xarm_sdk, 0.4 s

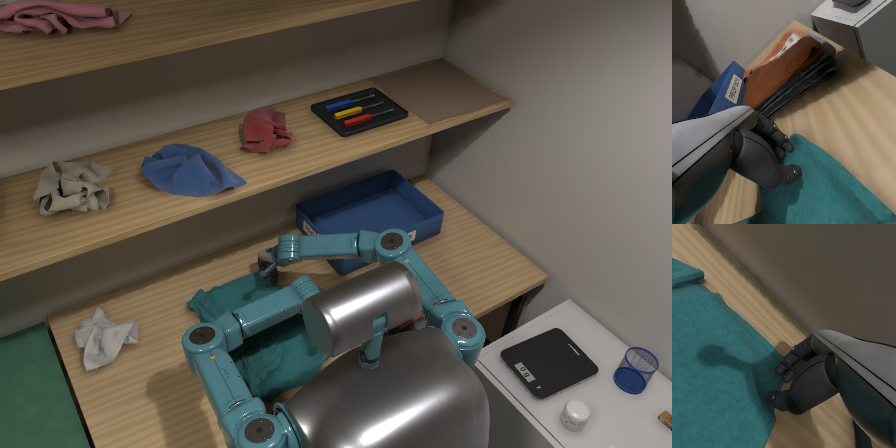R 699 -79 16, 0 0 -100, 100 0 0, 23, tips 15 27 124, 21 66 125, 4 65 126. L 447 -151 16, 1 0 -100, -27 96 0, 20, tips 15 -29 124, 21 -64 126, 4 -64 125. Base. Camera -444 472 1311, 63 -43 -65, -53 -84 4
right.set_servo_cartesian([699.0, -79.2, 15.9, 179.8, 0.1, 90.0])
right.set_gripper_position(207)
right.move_thumb(15.0, 27.0, 124.4)
right.move_index(21.4, 66.0, 125.4)
right.move_middle(4.2, 64.7, 125.5)
left.set_servo_cartesian([447.4, -150.9, 16.4, 179.9, 0.3, -164.5])
left.set_gripper_position(180)
left.move_thumb(15.4, -28.7, 124.4)
left.move_index(21.3, -63.8, 125.9)
left.move_middle(4.2, -64.3, 125.5)
base.move(0.0, 0.0, 0.0)

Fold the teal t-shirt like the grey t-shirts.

right.set_servo_cartesian([692.6, -80.2, 12.9, 179.9, 0.1, 90.0])
right.set_gripper_position(84)
right.move_thumb(15.0, 33.7, 124.3)
right.move_index(21.4, 58.2, 125.4)
right.move_middle(4.2, 56.3, 125.5)
left.set_servo_cartesian([446.4, -143.9, 12.4, 179.4, 0.3, -164.5])
left.set_gripper_position(42)
left.move_thumb(15.4, -35.6, 124.4)
left.move_index(21.3, -52.9, 125.5)
left.move_middle(4.1, -55.9, 125.4)
